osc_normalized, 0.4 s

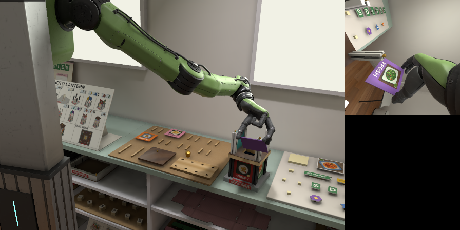R 183 -670 246, -76 17 -62, -29 -95 10, 79, tips 15 -3 125, 24 95 125, 6 88 125, -10 42 59. Base. Camera -817 -633 685, 91 22 -35, 24 -97 1

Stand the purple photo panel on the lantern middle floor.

[0.173, -0.043, 0.095, -0.008, -0.155, -0.087, -0.33, 0.000, 0.000, 0.000, 0.000, 0.000, 0.000, 0.000, 0.000, 0.000, 0.000, 0.000, 0.000, 0.000, 0.000, 0.000]
